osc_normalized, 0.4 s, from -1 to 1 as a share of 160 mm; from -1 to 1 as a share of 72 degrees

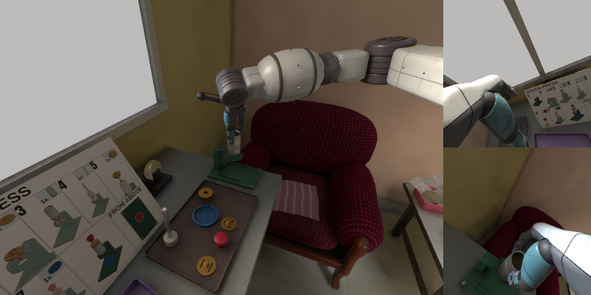R 529 -710 192, 0 0 -100, -20 -98 0, 43, tips 21 25 153, 35 88 155, 8 88 154. L 760 -54 504, 0 0 -100, -100 0 0, 119, tips 22 14 152, 30 -130 154, 6 -130 154. Camera 473 1 584, 12 -84 -53, -99 -14 -1

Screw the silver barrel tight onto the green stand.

[0.000, -0.002, -0.004, -0.002, -0.003, -0.047, 0.66, -0.013, -0.011, 0.010, 0.000, 0.000, 0.000, 0.000, 0.000, 0.000, 0.001, 0.001, 0.000, 0.000, 0.000, 0.000, -1.00, 0.000, 0.000, 0.000, 0.000, 0.000, 0.000, 0.000, 0.000, 0.000]
